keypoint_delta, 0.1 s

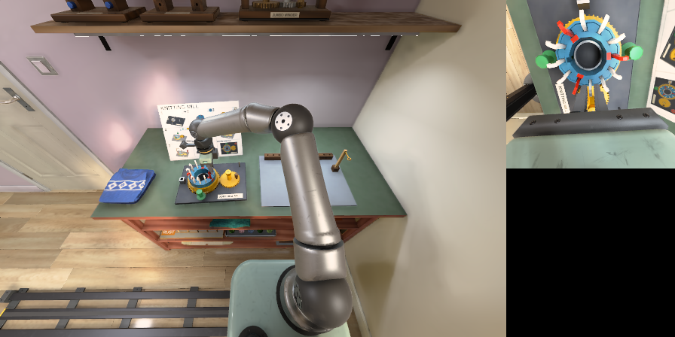R -197 608 511, 0 100 0, -7 0 100, 12. Base. Head 0 50. Camera 724, 0 77 64, 100 0 0

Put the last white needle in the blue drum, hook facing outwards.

R500500500500500493499500507
